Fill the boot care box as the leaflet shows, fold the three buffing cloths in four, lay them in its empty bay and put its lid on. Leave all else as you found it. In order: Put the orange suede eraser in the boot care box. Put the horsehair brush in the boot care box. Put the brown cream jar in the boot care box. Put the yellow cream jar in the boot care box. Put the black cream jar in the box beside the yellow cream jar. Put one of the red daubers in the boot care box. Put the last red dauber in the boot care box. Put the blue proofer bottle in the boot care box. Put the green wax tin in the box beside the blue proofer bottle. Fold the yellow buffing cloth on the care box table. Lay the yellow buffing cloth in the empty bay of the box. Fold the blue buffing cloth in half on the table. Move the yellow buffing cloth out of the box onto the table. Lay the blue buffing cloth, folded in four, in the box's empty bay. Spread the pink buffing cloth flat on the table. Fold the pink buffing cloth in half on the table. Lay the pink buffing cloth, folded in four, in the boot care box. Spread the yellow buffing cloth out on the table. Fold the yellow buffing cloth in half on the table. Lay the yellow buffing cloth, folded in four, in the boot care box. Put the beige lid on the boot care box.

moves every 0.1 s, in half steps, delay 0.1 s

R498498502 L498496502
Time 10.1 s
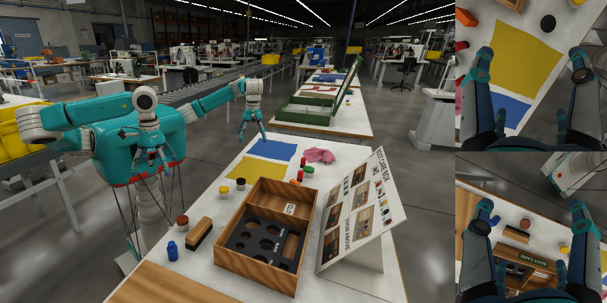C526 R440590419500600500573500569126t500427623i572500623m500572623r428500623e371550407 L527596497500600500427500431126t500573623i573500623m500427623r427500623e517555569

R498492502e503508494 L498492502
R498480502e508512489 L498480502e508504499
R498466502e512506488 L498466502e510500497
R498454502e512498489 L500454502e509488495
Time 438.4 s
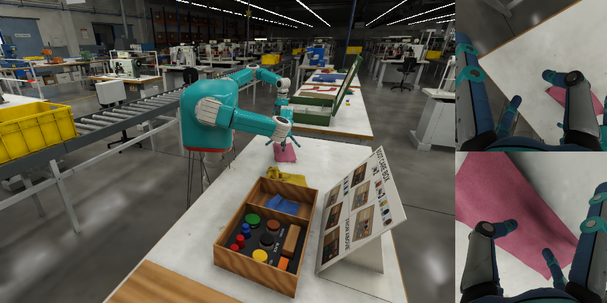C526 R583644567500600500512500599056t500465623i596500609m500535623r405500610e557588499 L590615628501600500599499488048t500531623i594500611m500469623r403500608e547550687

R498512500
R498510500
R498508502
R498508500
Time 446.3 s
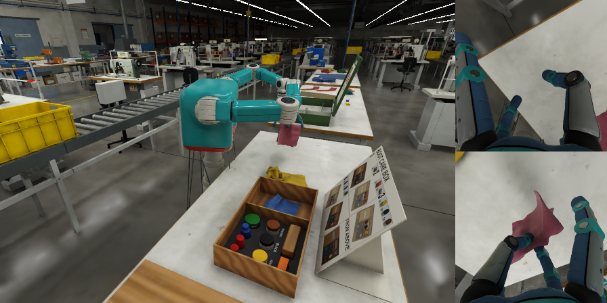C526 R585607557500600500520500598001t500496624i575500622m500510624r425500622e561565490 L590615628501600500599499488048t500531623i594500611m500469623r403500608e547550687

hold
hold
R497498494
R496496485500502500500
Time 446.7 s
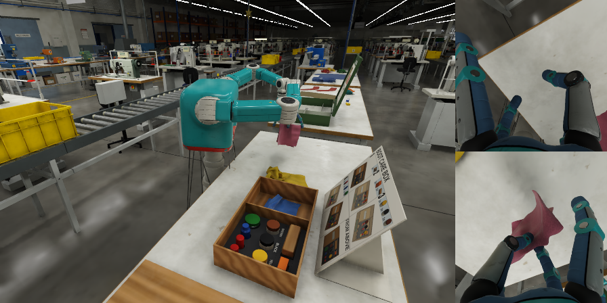C526 R584607557500600500520500598001t500496624i575500622m500510624r425500622e561565490 L590615628501600500599499488048t500531623i594500611m500469623r403500608e547550687

R497496477500504500500
R496496469500504500500
R496496459500504500500
R495494451500506498500e497486449
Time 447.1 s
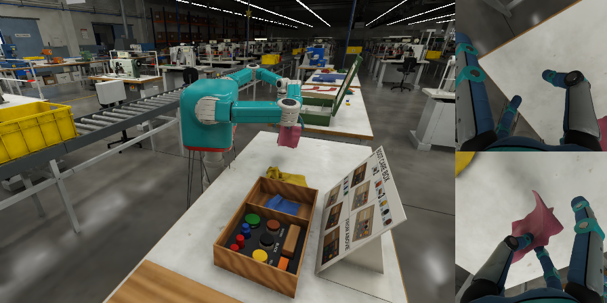C526 R584606550500600500523500597001t500496624i575500622m500510624r425500622e561566483 L590615628501600500599499488048t500531623i594500611m500469623r403500608e547550687

R494494443500506500500e493476436
R493494434500506500500e490486438
R491494430500508500500e485498431
R492494428500508500500
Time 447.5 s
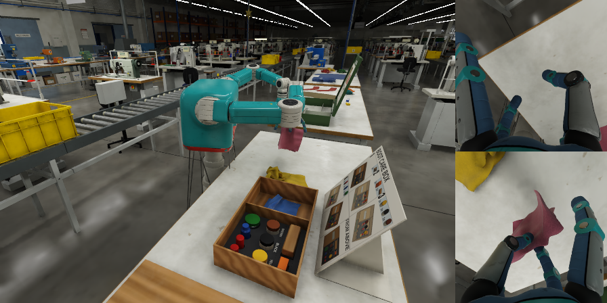C526 R583606536500600500528500596001t500496624i575500622m500510624r425500622e559563469 L590614628501600500599499488048t500531623i594500611m500469623r403500608e547550687

R492496426500508500500
R494494426500508500500
R492494426500508500500
R492494426498508500500
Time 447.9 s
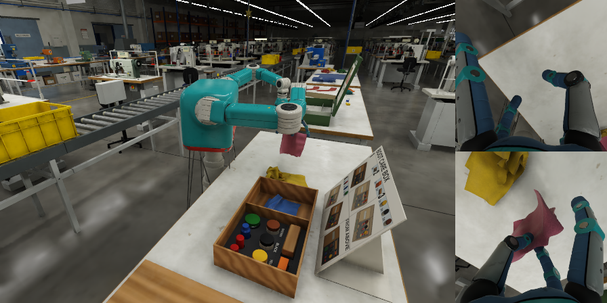C526 R581605520500600501534499594001t500496624i575500622m500510624r425500622e553563455 L590615628501600500599499488048t500531623i594500611m500469623r403500608e547550687

R492496426498508500500
R490496428500508500500
R487498432500508500500
R486502438500506500500
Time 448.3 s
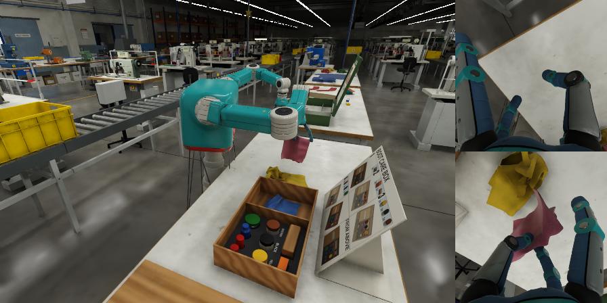C526 R579605505500600500539500592001t500496624i575500622m500510624r425500622e546563442 L590615628501600500599499488048t500531623i594500611m500469623r403500608e547550687

R488502442500504500500
R485504445500504500500
R483506447
R483506447498502500500
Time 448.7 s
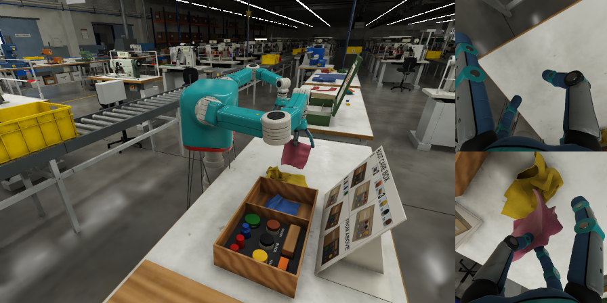C526 R576607493500600500542499591001t500496624i575500622m500510624r425500622e537564432 L590615628501600500599499488048t500531623i594500611m500469623r403500608e547550687

R483508447e459494462
R481508449500504500500e458492466
R481508449
R481508449500502500500
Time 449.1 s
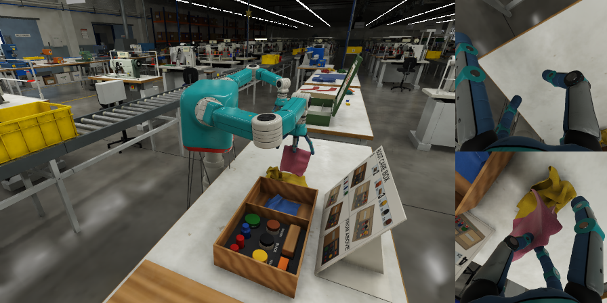C526 R572609481500600500544500590001t500496624i575500622m500510624r425500622e528563425 L590615628501600500599499488048t500531623i594500611m500469623r403500608e547551687

R481510451500502500500
R482512453
R482512457500502500500
R483512463
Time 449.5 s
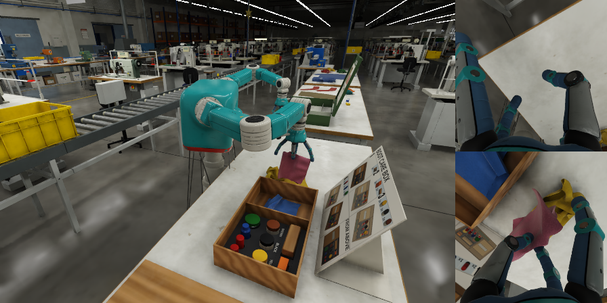C526 R568612471500600500545500589001t500496624i575500622m500510624r425500622e518562419 L590615628501600500599499488048t500531623i594500611m500469623r403500608e547551687

R483512465
R482512467
R482512467
R484514468
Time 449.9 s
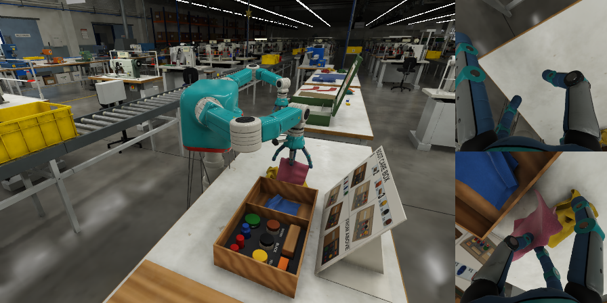C526 R565615464500600500545499589001t500496624i575500622m500510624r425500622e511562415 L590615628501600500599499488048t500531623i594500611m500469623r403500608e547551687

R482516467
R482514467
R484512470
R485510474
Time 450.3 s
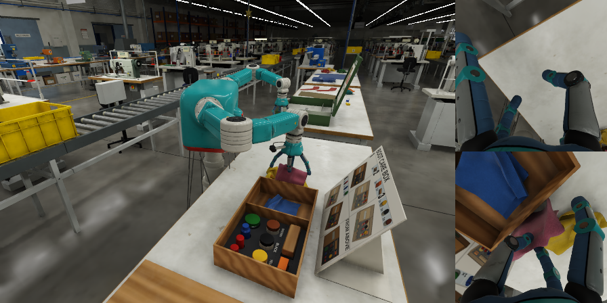C526 R562619457500600501545499589001t500496624i575500622m500510624r425500622e504560413 L590615628501600500599499488048t500531623i594500611m500469623r403500608e547551687

R485508474
R485508474
R485508474
R485510474
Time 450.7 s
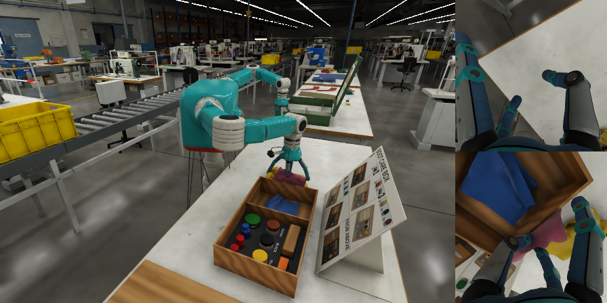C526 R559621451500600501545499589000t500496624i575500622m500510624r425500622e498559412 L590615628501600500599499488048t500531623i594500611m500469623r403500608e547551687

R485510476
R487510476498500500500
R487510478
R489510478
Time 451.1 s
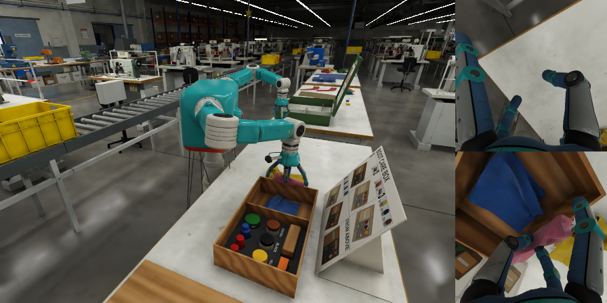C526 R556624446500600500545500589000t500496624i575500622m500510624r425500622e494557411 L590615628501600500599499488048t500531623i594500611m500469623r403500608e547551687

R489510480
R489510478
R489510478
R489510478
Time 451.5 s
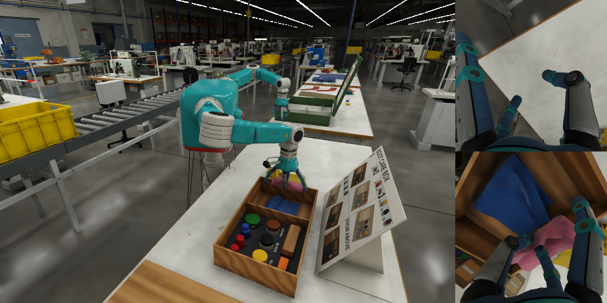C526 R554627441500600500545500589000t500496624i575500622m500510624r425500622e490556411 L590615628501600500599499488048t500531623i594500611m500469623r403500608e547551687

R489510480
R489508480
R489508480
R487508480
